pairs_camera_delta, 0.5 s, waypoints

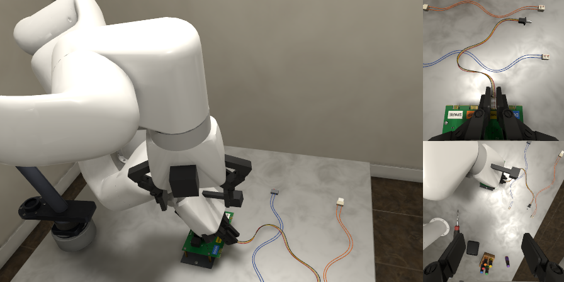R -25 86 549, 9 68 73, 100 -6 -6, 89. L 36 210 818, 63 70 33, -29 61 -74, 9. Camera 728, -10 -78 -61

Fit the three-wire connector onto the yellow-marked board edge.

R: position x=+0 y=+0 z=+0 | L: position x=-12 y=+3 z=+5 rotation rx=+0.4 ry=-0.2 rz=+0.7 grip=-9
